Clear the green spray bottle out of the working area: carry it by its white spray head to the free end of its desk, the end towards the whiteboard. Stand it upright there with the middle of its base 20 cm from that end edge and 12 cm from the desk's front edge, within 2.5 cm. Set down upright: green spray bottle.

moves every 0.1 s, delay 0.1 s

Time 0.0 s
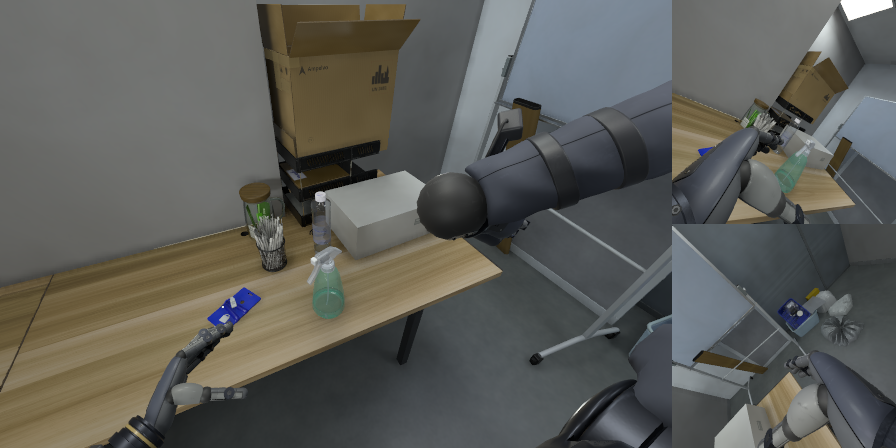C539 R563568353513535593591532475096t515488623i521606624m504606625r487607622l472604602e597506299 L455625309586521547543522412096t515512623i521394624m504394625r487393622l472396602e428635187

hold
R499500502500498499500
R498500506500495499500
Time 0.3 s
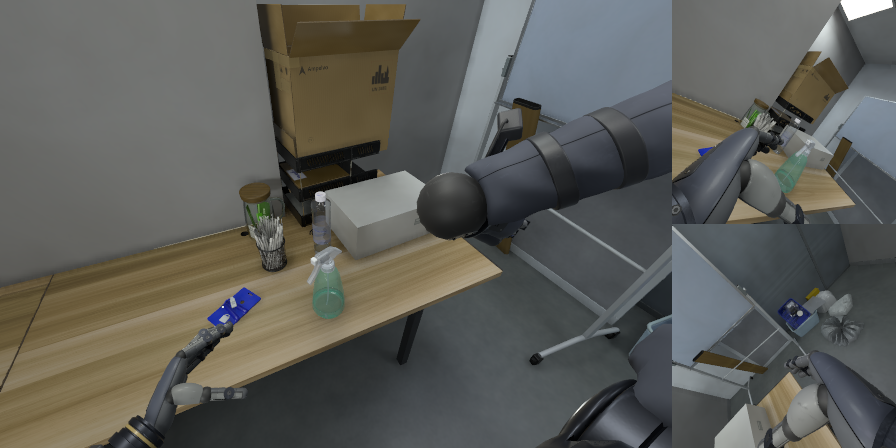C539 R563568353512535593592532476096t515488623i521606624m504606625r487607622l472604602e597506300 L455625309586521547542522412096t515512623i521394624m504394625r487393622l472396602e428635187

R496500512500491498500
R495500518500487496500
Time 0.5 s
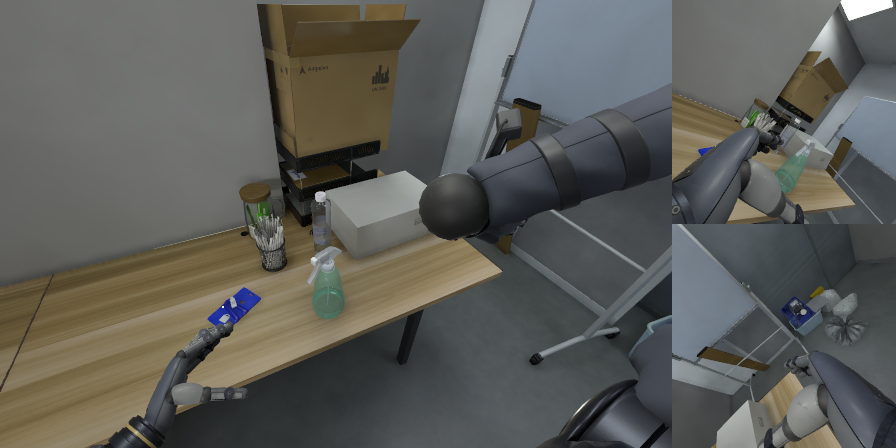C539 R562568355508535593593531480096t515488623i521606624m504606625r487607622l472604602e598507299 L455625310586521547542522412096t515512623i521394624m504394625r487393622l472396602e428635187

R493501522501484495500
R492501523501483496500
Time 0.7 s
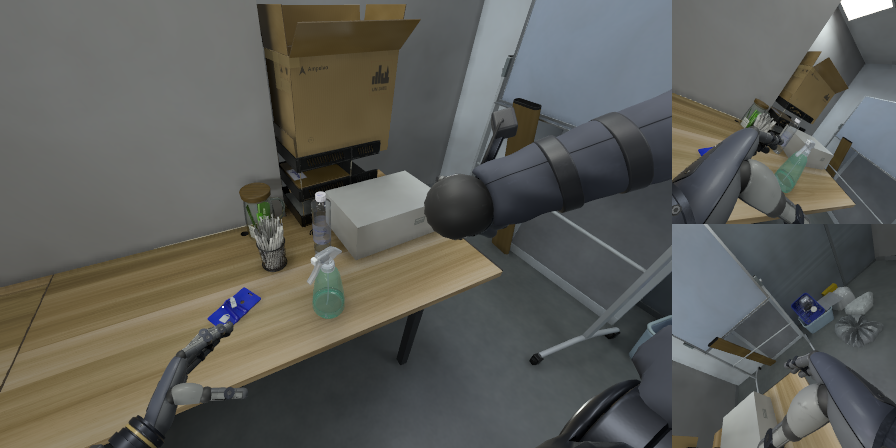C539 R560568361496534594596527494096t515488623i521606624m504606625r487607622l472604602e600508298 L455625310586521547542522412096t515512623i521394624m504394625r487393622l472396602e428635187

R492501523500482496500
R492501523500482495500
